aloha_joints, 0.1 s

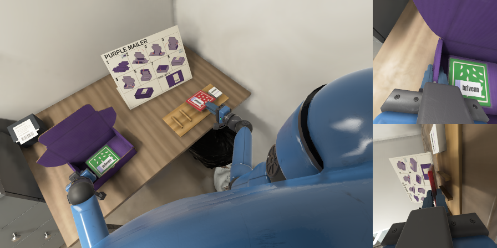R joints 40 -1 78 84 -55 -7, 545 -367 837, 93 28 -21, -20 -6 -98, 11. L joints 6 -18 112 -15 -54 23, 460 300 816, 62 27 -74, 41 -91 0, 13. Torso joints 689. Base. Camera 91 -28 1599, 46 -21 -86, -42 -91 0
[0.098, -0.312, 1.949, -0.263, -0.941, 0.398, 0.14, 0.697, -0.012, 1.363, 1.460, -0.967, -0.122, 0.12, 0.689, 0.000, 0.000, 0.000]

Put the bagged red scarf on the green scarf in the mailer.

[0.099, -0.311, 1.949, -0.262, -0.944, 0.397, 0.11, 0.689, -0.026, 1.436, 1.418, -1.001, -0.056, 0.09, 0.689, 0.000, 0.000, 0.000]
